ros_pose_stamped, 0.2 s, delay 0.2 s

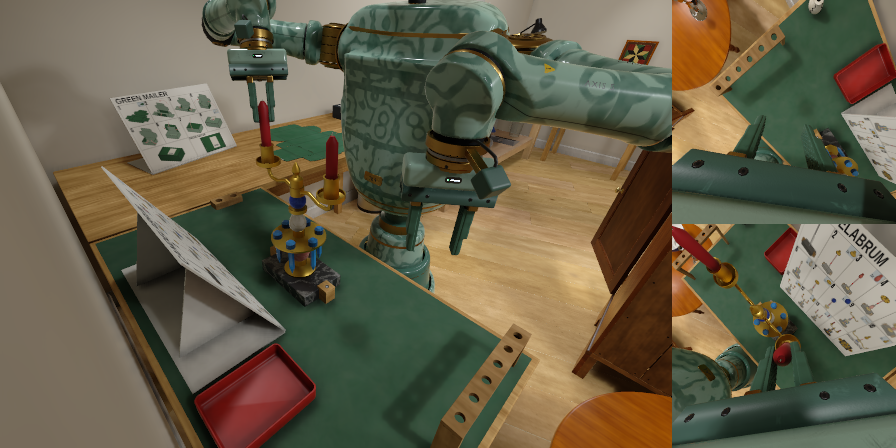R 395 -105 368, 18 33 -93, 86 -51 -1, 20. L 402 318 282, 0 0 -100, 64 -77 0, 50. Base. Camera 756 485 546, -59 -60 -54, -73 69 3
right_pose: {position: {x: 0.3955, y: -0.1047, z: 0.3675}, orientation: {x: -0.852, y: -0.488, z: -0.164, w: 0.098}}
right_gripper: {position: 0.0197}
left_pose: {position: {x: 0.4015, y: 0.3182, z: 0.2821}, orientation: {x: 0.940, y: 0.340, z: 0.001, w: 0.000}}
left_gripper: {position: 0.0502}
base: {forward: 0.0000, left: 0.0000, turn_left: 0.000}

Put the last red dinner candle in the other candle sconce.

right_pose: {position: {x: 0.3950, y: -0.1039, z: 0.3659}, orientation: {x: -0.852, y: -0.488, z: -0.164, w: 0.098}}
right_gripper: {position: 0.0005}
left_pose: {position: {x: 0.4015, y: 0.3184, z: 0.2820}, orientation: {x: 0.940, y: 0.340, z: 0.000, w: 0.000}}
base: {forward: 0.0002, left: 0.0000, turn_left: 0.000}
